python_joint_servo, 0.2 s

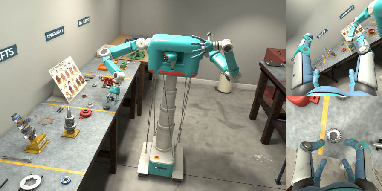R joints 16 71 -41 115 46 -78 -97, 361 -446 64, 18 -22 -96, -78 56 -27, 66, tips 0 -40 123, 40 0 123, 0 39 123, -39 0 123. L joints 54 41 -3 108 -66 71 -104, 416 116 566, 2 -99 -14, -99 -4 12, 126, tips 0 73 123, 73 0 123, 0 -73 123, -73 0 123. Torso joints 559. Base. Camera 2047 -8 957, -90 -10 -43, -14 99 6
right.servo_j([0.282, 1.243, -0.722, 2.015, 0.798, -1.358, -1.696])
right.gripper.move(0.066)
right.move_thumb(0.000, -0.040, 0.123)
right.move_index(0.040, 0.000, 0.123)
right.move_middle(0.000, 0.039, 0.123)
right.move_ring(-0.039, 0.000, 0.123)
left.servo_j([0.944, 0.710, -0.053, 1.889, -1.158, 1.245, -1.809])
left.gripper.move(0.126)
left.move_thumb(0.000, 0.073, 0.123)
left.move_index(0.073, 0.000, 0.123)
left.move_middle(0.000, -0.073, 0.123)
left.move_ring(-0.073, 0.000, 0.123)
torso.move(0.559)
base.move(0.000, 0.000, 0.000)

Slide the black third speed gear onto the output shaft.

right.servo_j([0.302, 1.262, -0.694, 1.850, 1.030, -1.273, -1.894])
right.gripper.move(0.065)
right.move_thumb(0.000, -0.039, 0.124)
right.move_middle(0.000, 0.039, 0.124)
